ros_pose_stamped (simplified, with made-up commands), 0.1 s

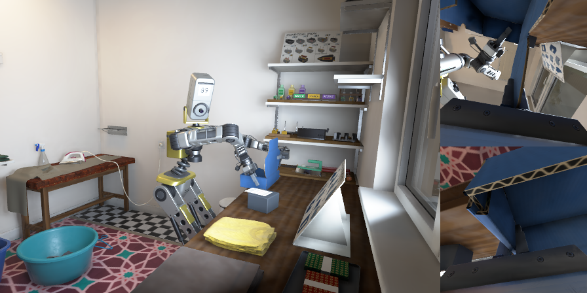R 432 42 40, 53 -3 -85, 6 100 0, 9. L 494 270 164, -6 -100 -2, 100 -6 1, 3. Base. Camera 834 -1524 507, -38 91 -16, 92 39 3
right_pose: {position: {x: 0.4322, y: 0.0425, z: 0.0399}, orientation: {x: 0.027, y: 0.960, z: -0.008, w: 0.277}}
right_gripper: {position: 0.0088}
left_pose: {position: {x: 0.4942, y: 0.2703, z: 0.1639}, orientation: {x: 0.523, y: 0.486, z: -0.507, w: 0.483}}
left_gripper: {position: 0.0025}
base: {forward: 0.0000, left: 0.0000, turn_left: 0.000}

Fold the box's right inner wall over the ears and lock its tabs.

right_pose: {position: {x: 0.4334, y: 0.0448, z: 0.0404}, orientation: {x: 0.029, y: 0.960, z: -0.004, w: 0.277}}
right_gripper: {position: 0.0084}
left_pose: {position: {x: 0.4928, y: 0.2694, z: 0.1557}, orientation: {x: 0.525, y: 0.492, z: -0.509, w: 0.473}}
left_gripper: {position: 0.0000}
